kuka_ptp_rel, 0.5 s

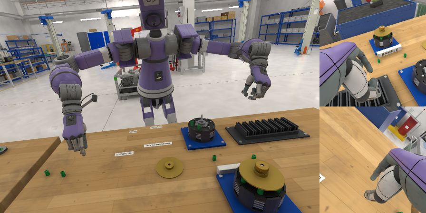R joints 81 79 -74 98 66 -42 26, 511 -413 76, 1 0 -100, 100 2 1, 15, tips 14 26 124, 15 68 126, 7 43 74, -10 40 66. L joints 78 67 -54 99 86 -56 23, 539 260 167, -7 -37 -93, -98 18 0, 7, tips 18 -31 106, 18 -63 108, 6 -43 74, -10 -40 66. Torso joints 469. Base. Camera 1045 -217 440, -89 18 -41, 24 97 -9

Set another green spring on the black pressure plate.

R: PTP_REL {A1 -3.01, A2 -1.83, A3 3.45, A4 -23.83, A5 28.70, A6 2.47, A7 -38.84}
R: GRIP(14.5)
L: PTP_REL {A1 -0.01, A2 0.01, A3 0.01, A4 -0.04, A5 0.04, A6 0.01, A7 -0.05}
